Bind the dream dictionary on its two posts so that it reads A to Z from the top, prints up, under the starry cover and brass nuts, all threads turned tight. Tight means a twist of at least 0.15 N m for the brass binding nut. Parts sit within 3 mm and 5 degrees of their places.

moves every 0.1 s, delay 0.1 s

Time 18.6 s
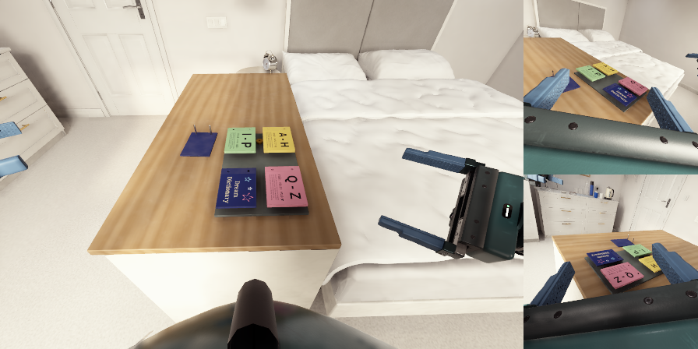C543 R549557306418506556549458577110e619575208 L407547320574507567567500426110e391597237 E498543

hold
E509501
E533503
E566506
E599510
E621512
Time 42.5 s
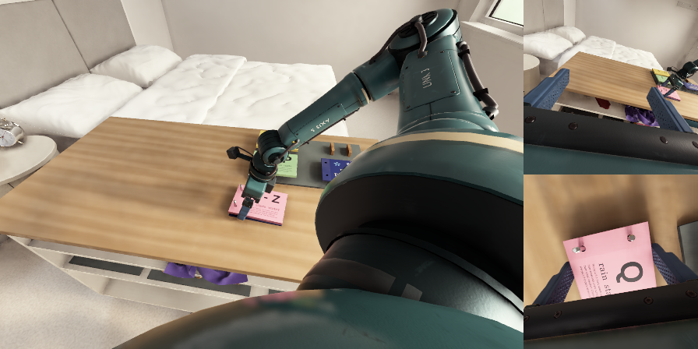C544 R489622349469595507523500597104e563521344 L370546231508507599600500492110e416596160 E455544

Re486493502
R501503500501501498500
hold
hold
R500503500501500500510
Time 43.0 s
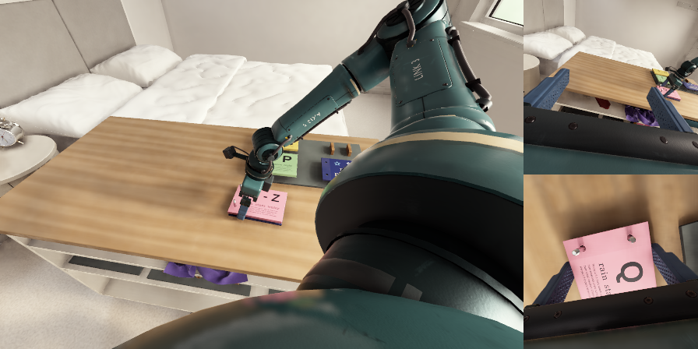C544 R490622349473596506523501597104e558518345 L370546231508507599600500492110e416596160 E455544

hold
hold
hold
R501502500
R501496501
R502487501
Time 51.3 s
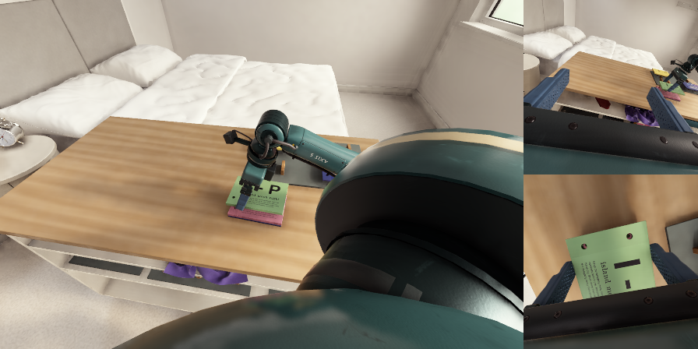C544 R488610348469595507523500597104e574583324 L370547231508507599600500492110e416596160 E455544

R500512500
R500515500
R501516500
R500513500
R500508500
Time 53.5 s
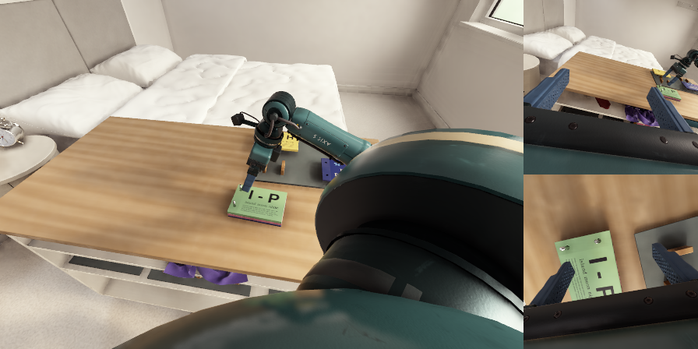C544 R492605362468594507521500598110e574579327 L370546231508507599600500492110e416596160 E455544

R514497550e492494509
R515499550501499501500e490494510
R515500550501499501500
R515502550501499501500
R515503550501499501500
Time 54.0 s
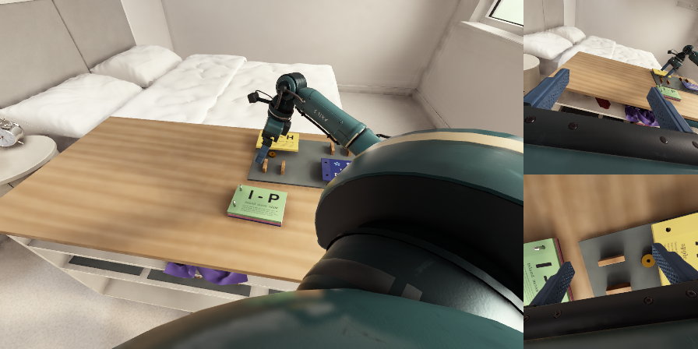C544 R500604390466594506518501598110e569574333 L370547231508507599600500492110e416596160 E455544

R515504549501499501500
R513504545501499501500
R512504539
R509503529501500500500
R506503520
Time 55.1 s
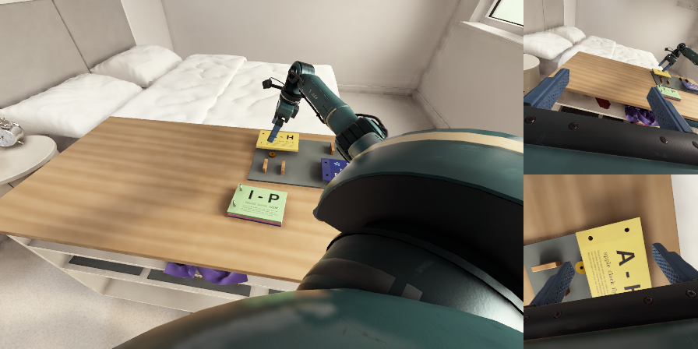C544 R508606417464593506515500599110e553566344 L370547231508507599600500492110e416596160 E455544

R493516502
R495515501
R498514500
R500511500
R500506500
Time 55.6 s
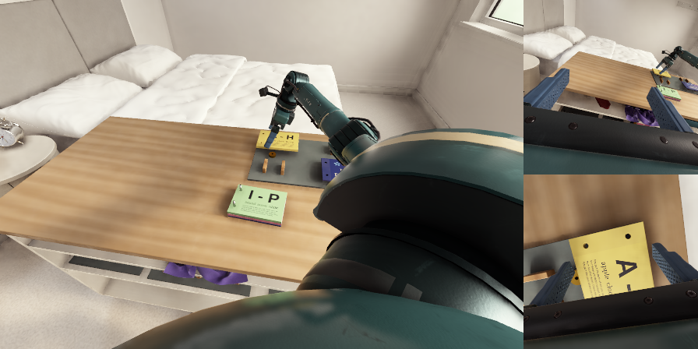C544 R505614418464593506515500599110e549567344 L370547231508507599600500492110e416596160 E455544

hold
hold
R500500500500500500460
R500500500500500500460
R500500500500500500460
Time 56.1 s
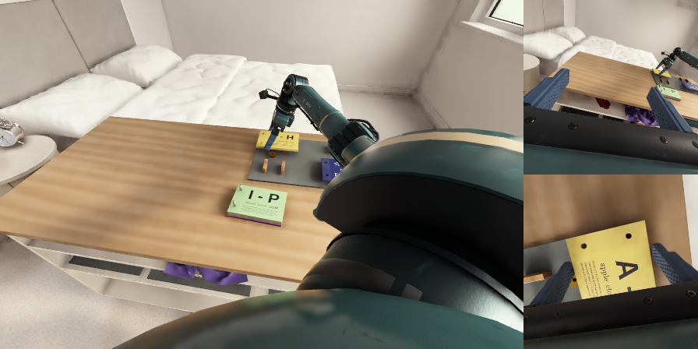C544 R505615418464593506515500599106e549568344 L370547231508507599600500492110e416596160 E455544

R500500500500500500490
R500500500500500500490
R500500500500500500490
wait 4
R500492500
R500483498
R498477489e511503497
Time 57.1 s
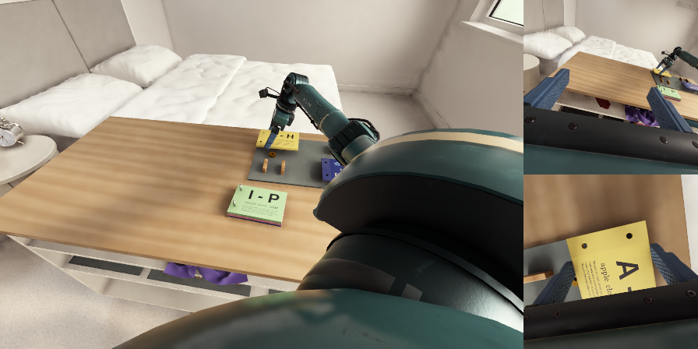C544 R505613418464593506515500599104e549567343 L370547231508507599600500492110e416596160 E455544

R496477477
R495483465
R493491455499501500500
R492496450499502500500
R491497449e529509482
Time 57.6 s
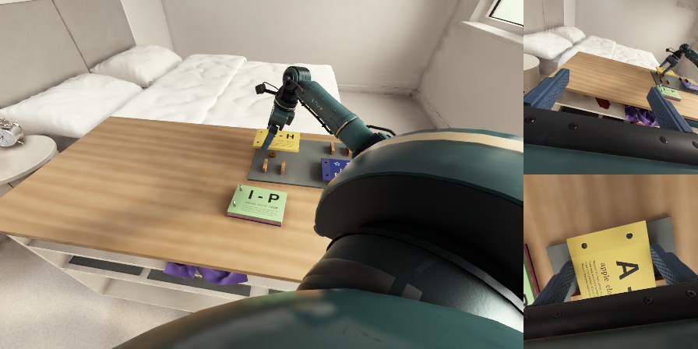C544 R502605401465593507517499599104e562572338 L370546231508507599600500492110e416596160 E455544

R491499449499501499500e524508483
R491501449499501499500e521507484
R492502449499501500500e519506484
R492503450499501500500e516507484
R492504450499502500500e513507484
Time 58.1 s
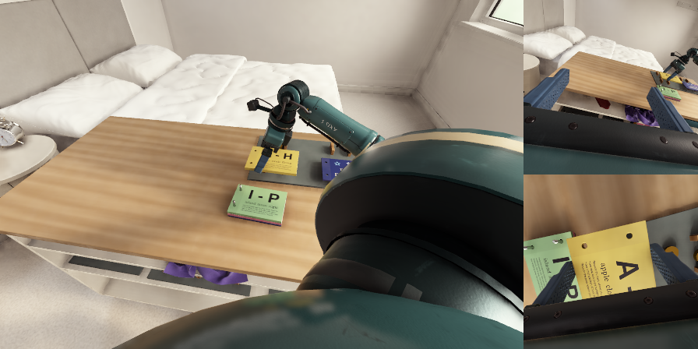C544 R498605374465593508520499598104e576575329 L370546231508507599600500492110e416596160 E455544

R492505450e510508485
R493505454e508508487
R494504461500501499500e505508490
R496503470
R497502480
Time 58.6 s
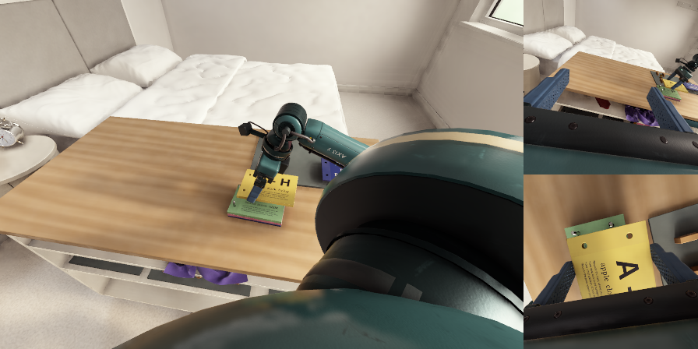C544 R495607350465593509523499597104e581580321 L370547231508507599600500492110e416596160 E455544

R498502490499500500500
hold
R500500500
hold
R499499501
R494500502
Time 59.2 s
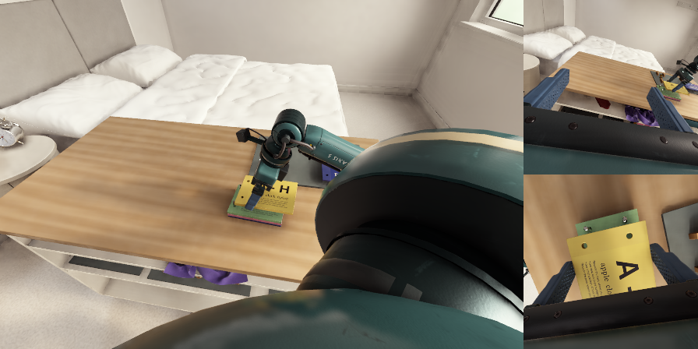C544 R494608346465593508523500597104e581581320 L370547231508507599600500492110e416596160 E455544

R488501503
R486503504
R488504504
R493505502
R497506501
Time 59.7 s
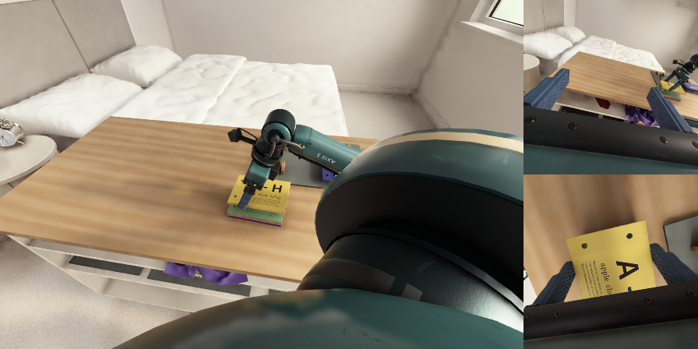C544 R489609348465593508523500597104e576582323 L370547231508507599600500492110e416596160 E455544

R500507500
R500507500
R500509500
R501511500
R501511500
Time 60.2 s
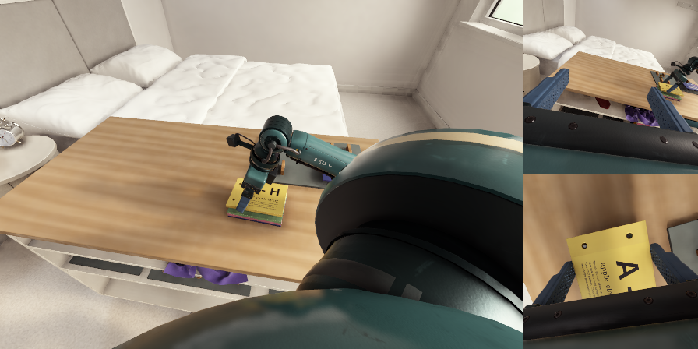C544 R488613348465593508523500597104e576584322 L370547231508507599600500492110e416596160 E455544

R501512500
hold
hold
hold
R500500500500500501510
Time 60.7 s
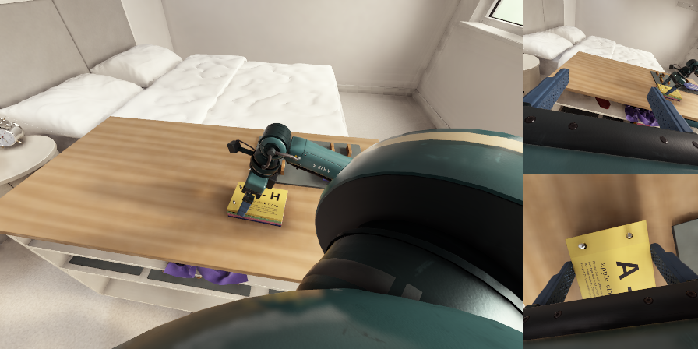C544 R488616348466594508523500597104e576584321 L370547231508507599600500492110e416596160 E455544

hold
hold
R499500500
hold
hold
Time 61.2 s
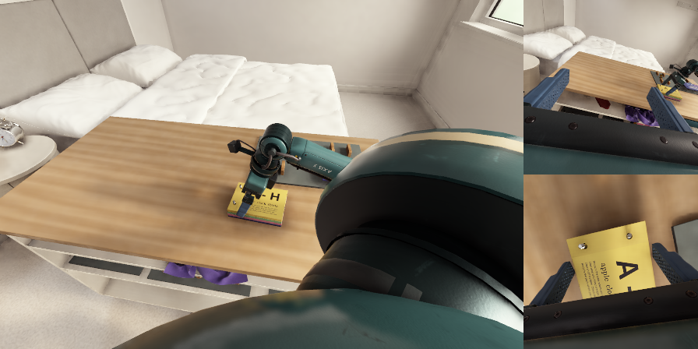C544 R488617348465593508523500597110e577584320 L370547231508507599600500492110e416596160 E455544

hold
R500491500
R502482501
R512475505e507490504
R523474509500499499500
R535481514500498499500
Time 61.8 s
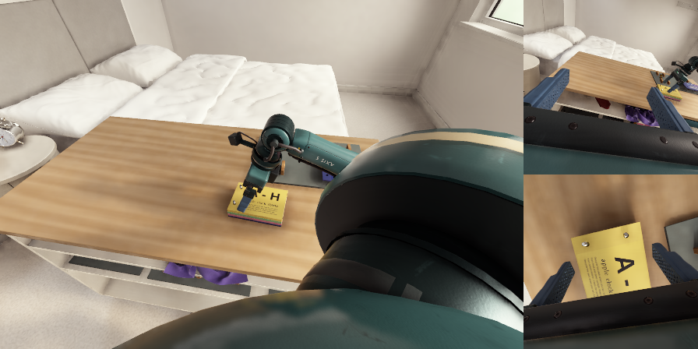C544 R490610349465593509523500597110e578582322 L370547231508507599600500492110e416596160 E455544

R543491518e528488483
R547496519500498499500e524497477
R548497519500497499500
R549499520
R549500520499499499500
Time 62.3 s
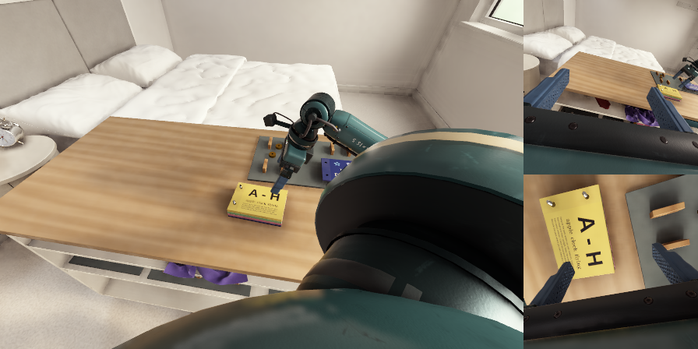C544 R513604358466594507520499598110e590577313 L370546231508507599600500492110e416596160 E455544

R549501520500498498500
R549503520
R549504520500499499500
R548504520499499499500
R545504519500499499500
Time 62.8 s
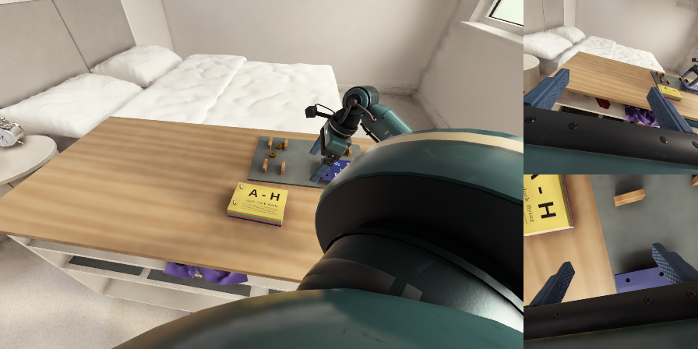C544 R540605368467594506517500598110e595578305 L370547231508507599600500492110e416596160 E455544

R539504517
R530504512500499499500
R520503508
R510501504
hold
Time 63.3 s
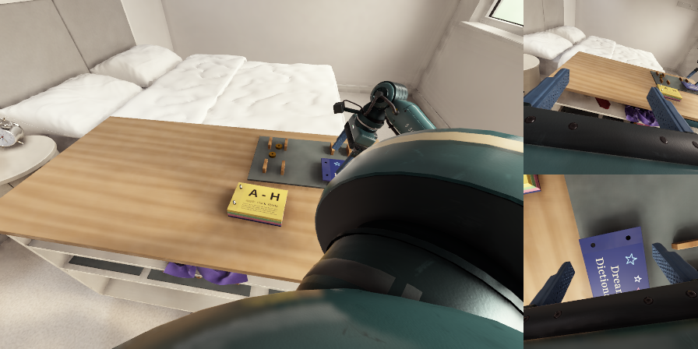C544 R559607376468595505515500599110e597575305 L370547231508507599600500492110e416596160 E455544

hold
R500501500500500499500
R500502500
R499508499500501499500
R498516499500502499500
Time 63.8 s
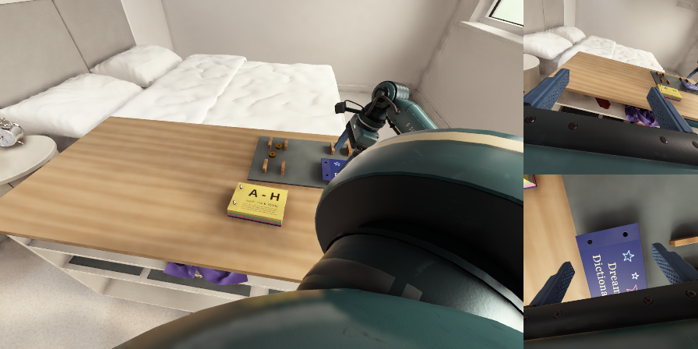C544 R560607376469595505515500599110e597575305 L370547231508507599600500492110e416596160 E455544

R498519499
R499518499
R500514500
R500511500
R500506500
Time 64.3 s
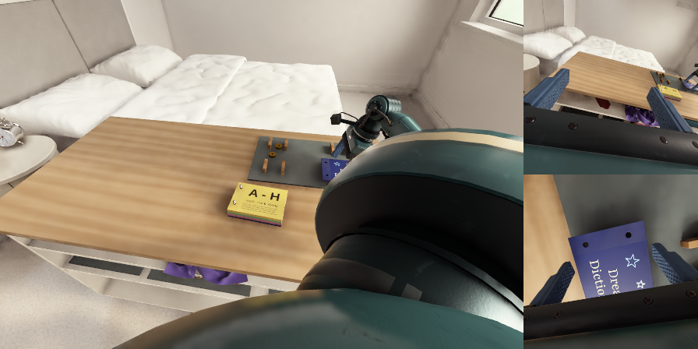C544 R559616376470595505517500599110e596578303 L370547231508507599600500492110e416596160 E455544

hold
hold
R500500500500500500460
R500500500500500500460
R500500500500500500460
R500500500500500500490
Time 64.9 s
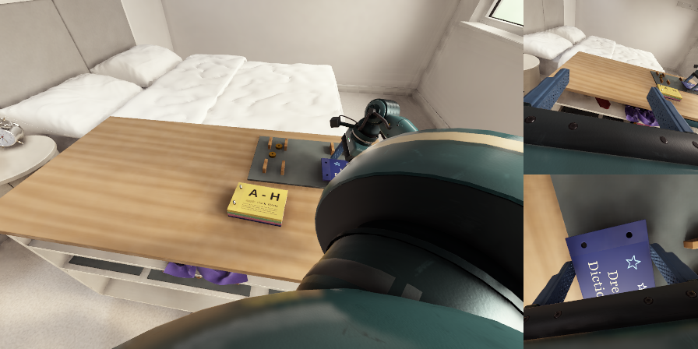C544 R559618376470595505517500599105e596578302 L370547231508507599600500492110e416596160 E455544

R500500500500500500490
R500500500500500500490
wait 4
R500492500
R498483499
R491476496
R482475491
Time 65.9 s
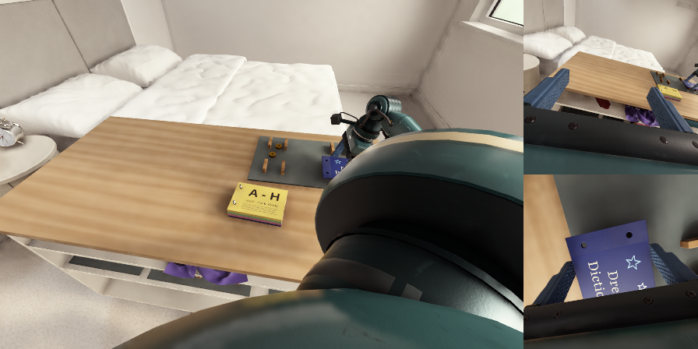C544 R558614376470595506517500599104e596577303 L370547231508507599600500492110e416596160 E455544

R470483486500501500500
R459492481
R455497479499501500500e494506505
R455498479499502500500
R455500479
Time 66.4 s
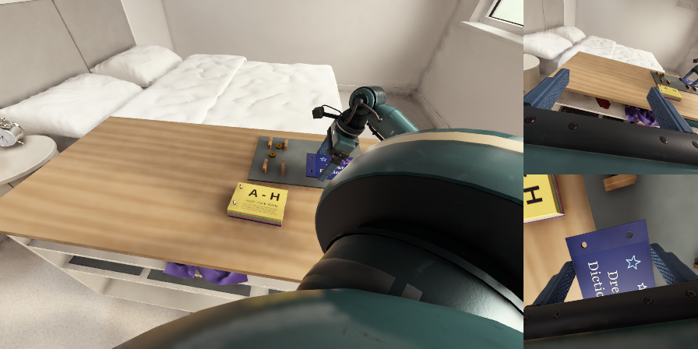C544 R541606368470595506519500598104e595577305 L370546231508507599600500492110e416596160 E455544

R455501479500501500500
R455503479500501500500
R454504480500501500500e488498518
R455504480500501500500e485499520
R456504480500501500500e483498523
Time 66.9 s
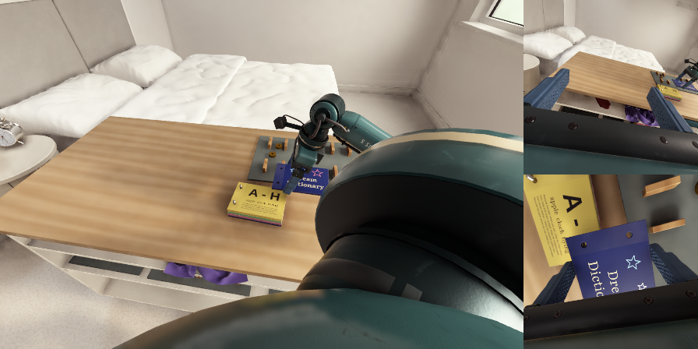C544 R516607356471595507521499598104e591577312 L370546231508507599600500492110e416596160 E455544

R460505482e482501521
R465505485500501501500
R474504489
R482502492499501500500
R491501496
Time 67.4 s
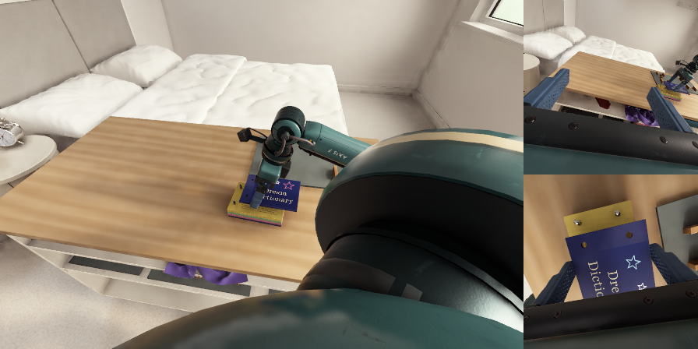C544 R496609348471595508522499597104e581578322 L370546231508507599600500492110e416596160 E455544

R498501499500500500500
R500500500
hold
R499500501
R494501502
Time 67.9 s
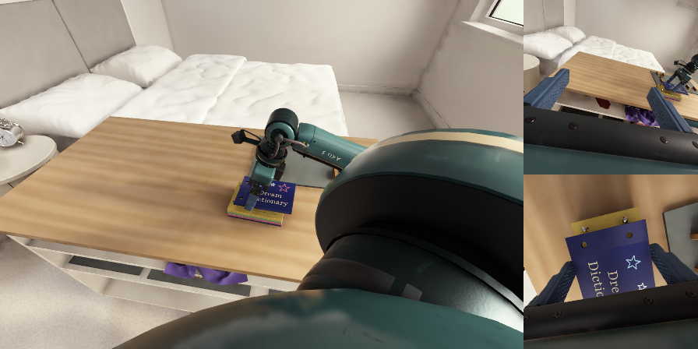C544 R494609346471595507523500597104e579579323 L370546231508507599600500492110e416596160 E455544

R489501503
R488503502
R491504502
R495505502
R498506501
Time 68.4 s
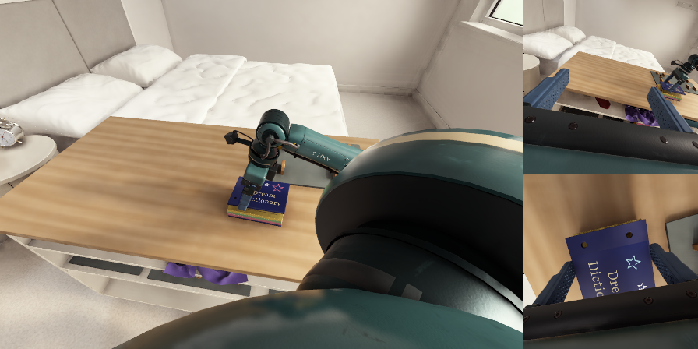C544 R489610347471595507522500597104e575581325 L370546231508507599600500492110e416596160 E455544

R499507500500501500500
R500508499
R501509500
R501509500
hold
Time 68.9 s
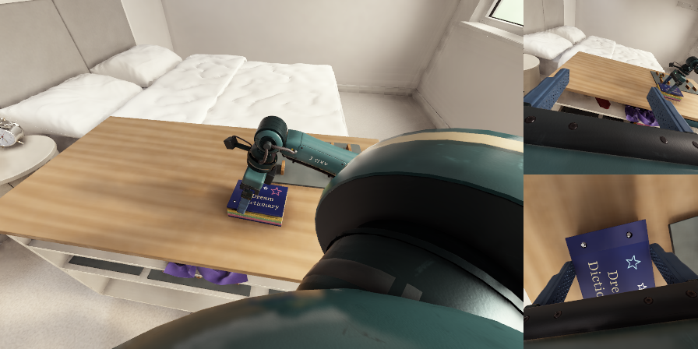C544 R488614348471595507523500597104e575582324 L370546231508507599600500492110e416596160 E455544

hold
hold
R500503500499500499510
R500501500
hold
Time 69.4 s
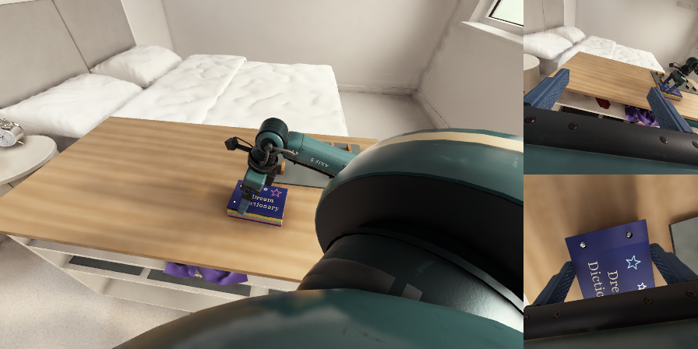C544 R488615348470595507523500597107e575582324 L370546231508507599600500492110e416596160 E455544

hold
hold
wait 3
R500499500
R500498500500500500460
R499498500500500500460
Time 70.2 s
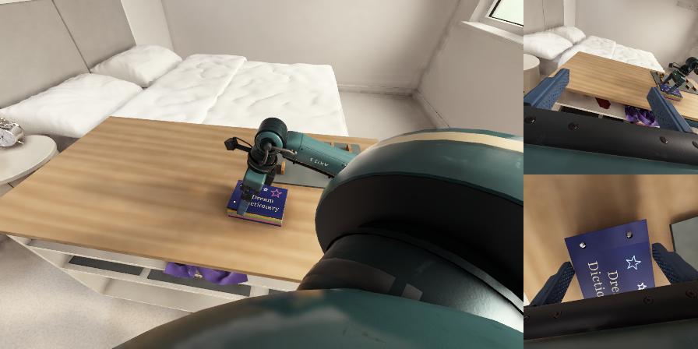C544 R488615348470595507523500597110e575582324 L370546231508507599600500492110e416596160 E455544

R499499500500500500460
R500500500500500500490
R500499500500500500490
R500499500500500500490
R499500500
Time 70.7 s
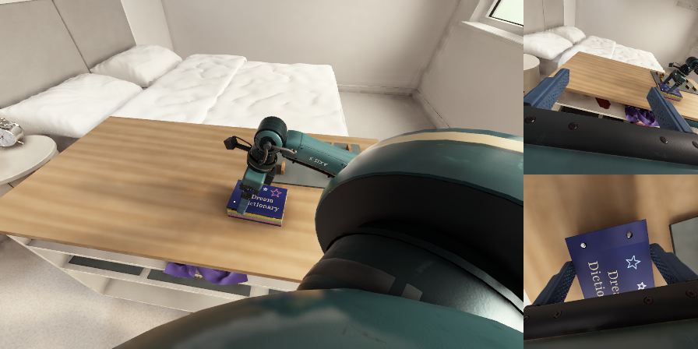C544 R488614348470595507523500597104e575582324 L370546231508507599600500492110e416596160 E455544

hold
hold
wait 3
R500500500500500499500
R500501500
R500502500500500498500
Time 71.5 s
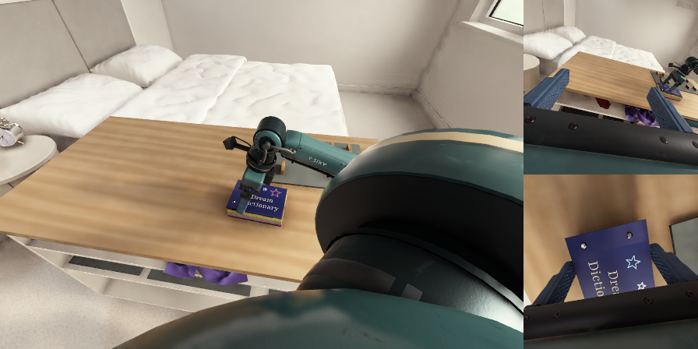C544 R488614348471596507523500597104e574582325 L370546231508507599600500492110e416596160 E455544

hold
hold
R501502499500500499500
R501501499
hold
hold
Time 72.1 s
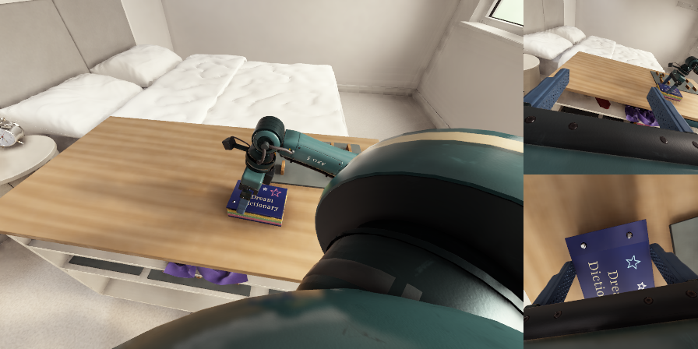C544 R488614347473596507523500597104e573582325 L370546231508507599600500492110e416596160 E455544

R500500499
R500500499
R500501500
R500502500
hold
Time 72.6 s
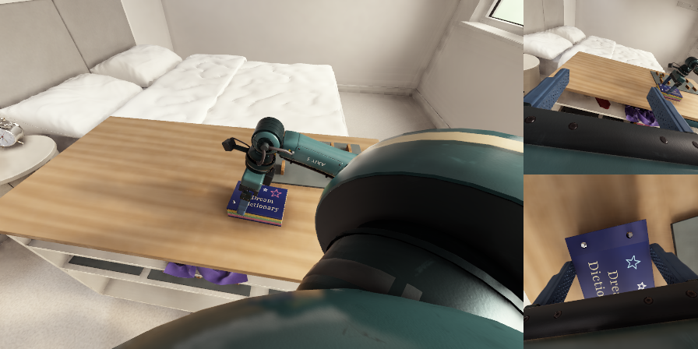C544 R488615347473596507523499597104e573582325 L370546231508507599600500492110e416596160 E455544

hold
R500500500499500500510
R500501500
R500501500500500500500
hold
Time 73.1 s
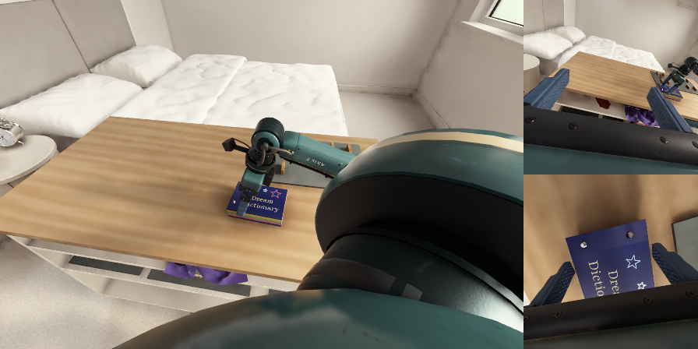C544 R488615347473596506523500597110e573582325 L370546231508507599600500492110e416596160 E455544

hold
hold
R500491500
R501481502
R505475514499500498500e494493510
R510476527499499496460
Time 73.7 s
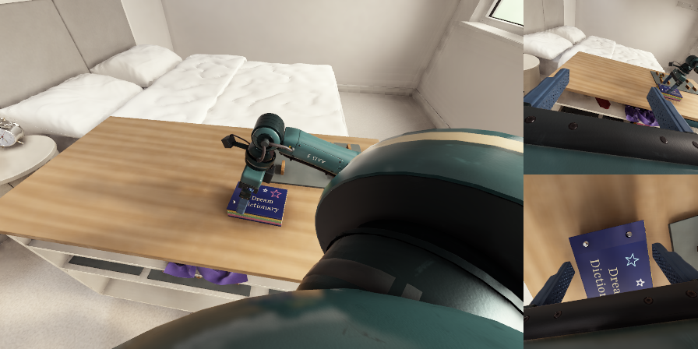C544 R488611347473596507523500597110e573581326 L370546231508507599600500492110e416596160 E455544

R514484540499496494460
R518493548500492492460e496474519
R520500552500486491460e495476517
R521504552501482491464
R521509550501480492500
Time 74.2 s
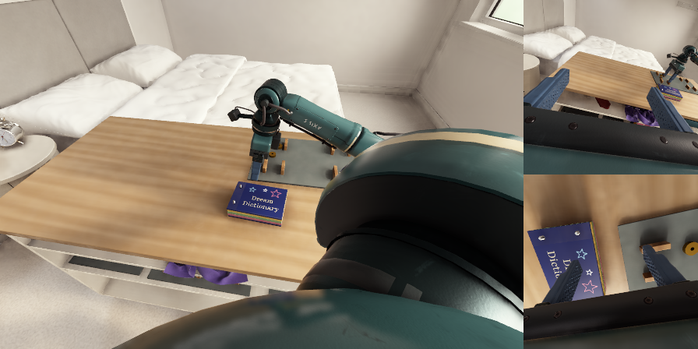C544 R496605369485599503510498599082e570571335 L370546231508507599600500492110e416596160 E455544

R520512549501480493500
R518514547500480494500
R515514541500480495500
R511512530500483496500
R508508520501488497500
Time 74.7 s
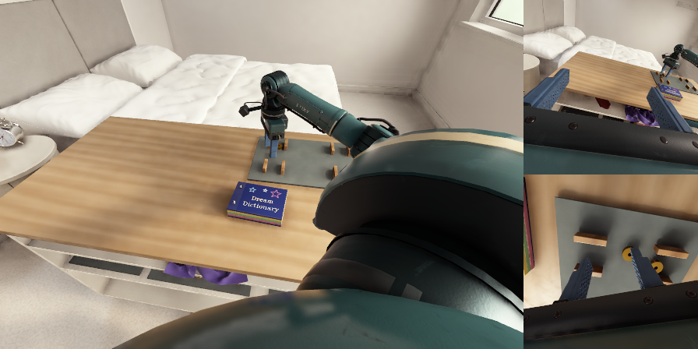C544 R506611395498600500473500596055e560567341 L370547231508507599600500492110e416596160 E455544

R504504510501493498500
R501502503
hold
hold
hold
